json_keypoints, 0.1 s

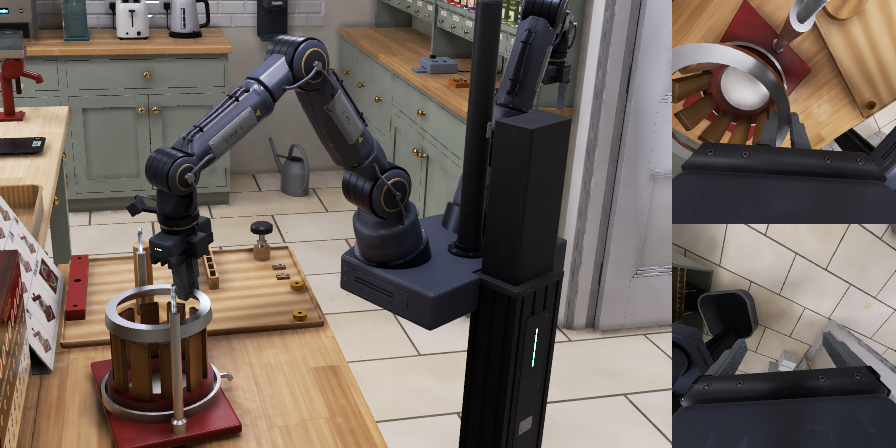R 182 -566 1167, 0 0 -100, 0 -100 0, 110. L 63 658 1045, 3 -12 -99, 28 -95 12, 16. Base. Camera -1118 1427 1704, 68 -64 -36, -68 -73 3
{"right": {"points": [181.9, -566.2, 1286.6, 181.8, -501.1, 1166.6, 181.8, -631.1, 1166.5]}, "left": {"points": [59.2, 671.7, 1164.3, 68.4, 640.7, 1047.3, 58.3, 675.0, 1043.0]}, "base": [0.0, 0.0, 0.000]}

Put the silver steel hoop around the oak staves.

{"right": {"points": [182.0, -566.3, 1286.5, 181.8, -501.1, 1166.6, 181.8, -631.1, 1166.4]}, "left": {"points": [60.6, 672.0, 1161.8, 67.4, 649.0, 1043.8, 61.7, 668.3, 1041.5]}}
